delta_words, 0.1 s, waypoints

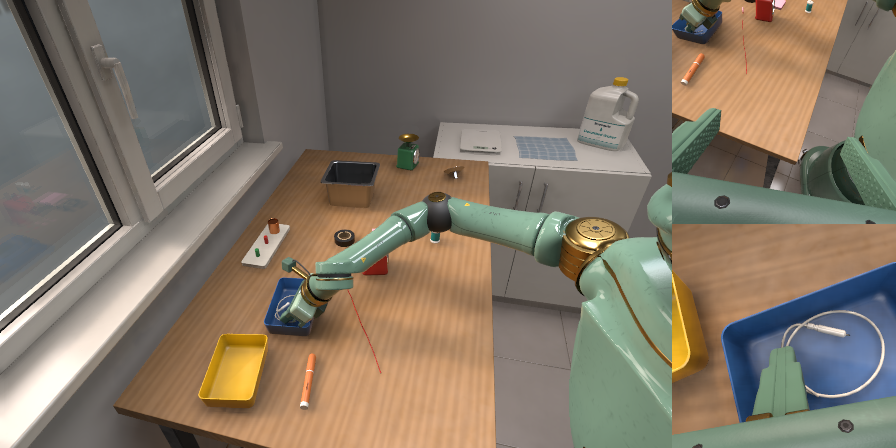R -165 750 681, -60 78 18, 28 0 96, 0. L 151 511 213, 2 57 82, 100 6 -6, 110. Camera 1625, -4 58 81, 100 6 0

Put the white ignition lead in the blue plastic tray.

R tipaway 0 L right 0
